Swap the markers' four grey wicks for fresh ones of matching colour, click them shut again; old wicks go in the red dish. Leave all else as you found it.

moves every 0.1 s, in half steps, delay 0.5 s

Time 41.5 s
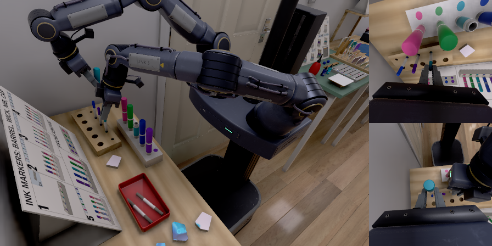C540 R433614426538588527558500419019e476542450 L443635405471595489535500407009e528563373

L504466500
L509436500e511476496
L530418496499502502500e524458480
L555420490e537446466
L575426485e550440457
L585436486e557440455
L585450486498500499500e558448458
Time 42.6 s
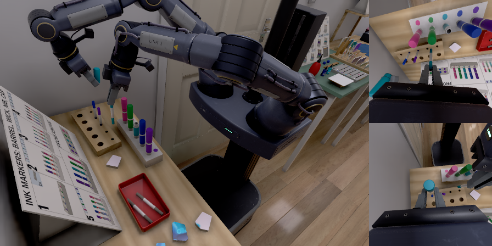C540 R433614426538588527558500419019e476543450 L453615403470595489535500406008e537550367

hold
hold
hold
hold
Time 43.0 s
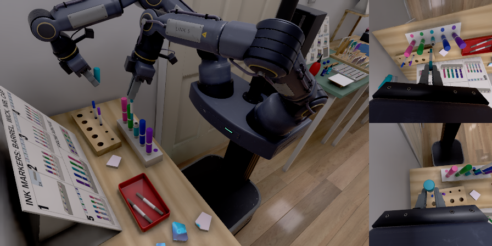C540 R433614426538588527558500419019e476543450 L470607400470595489534500406008e548541359

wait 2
L504506502
L504512502
L504514502
L502512501
L502506501
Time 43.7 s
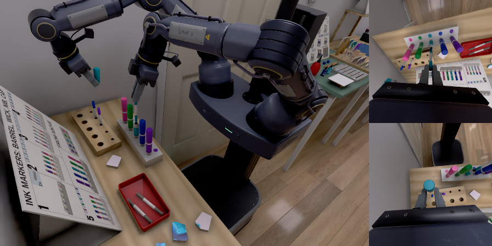C540 R433614426538588527558500419019e476543450 L472609400471595489533499406008e549541357

hold
hold
L503534499
L503568499
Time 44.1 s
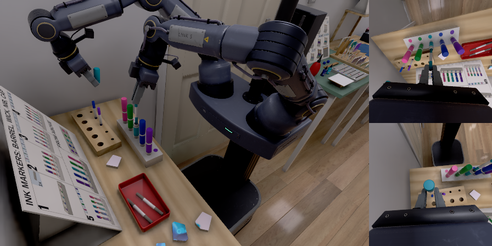C540 R433614426538588527558500419019e476543450 L472612400471595489533499406008e549541357

L503580499e477536492
L502574501e479536493
L504556502e485528495
L504536500500500500514
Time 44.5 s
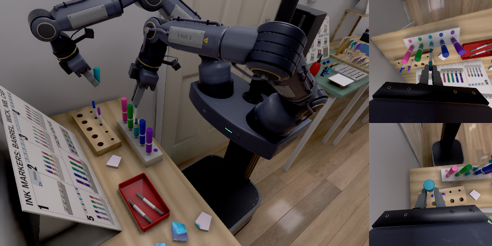C540 R433614426538588527558500419019e476543450 L472613400471595489533500406008e548542357

L503516499502500501513
L503504499
hold
hold
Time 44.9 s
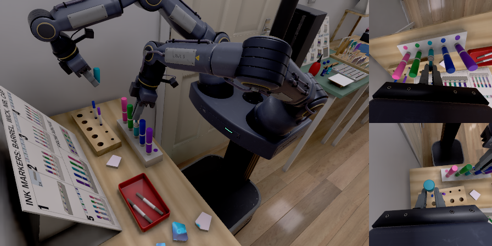C540 R433614426538588527558500419019e476543450 L472630400471595489533499406008e544548357

hold
R509498495
R537498475501500498500 L502498501
R570498450503500497500 L504494502499500502500
